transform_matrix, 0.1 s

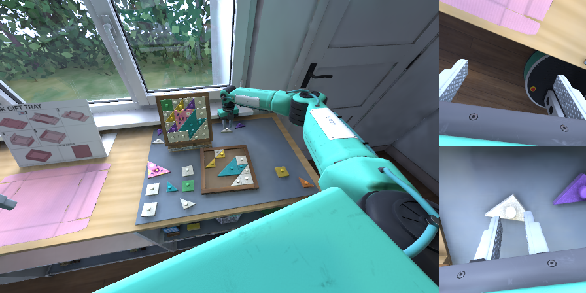R 748 -315 814, 0 0 -100, 1 -100 0, 28. L 441 480 1029, 0 0 -100, 0 -100 0, 110. Base. Head -21 49. Camera 128 -27 1403, 61 -24 -75, -36 -93 0
right matrix: 1.000 0.008 0.002 0.748 0.008 -1.000 -0.001 -0.315 0.002 0.001 -1.000 0.814; gripper: 0.028
left matrix: 1.000 0.002 -0.004 0.441 0.002 -1.000 -0.004 0.480 -0.004 0.004 -1.000 1.029; gripper: 0.110
base: 0.000 0.000 0.000
head: -0.366 0.849

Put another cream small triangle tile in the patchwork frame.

right matrix: 1.000 0.008 0.002 0.751 0.008 -1.000 -0.001 -0.314 0.002 0.001 -1.000 0.803
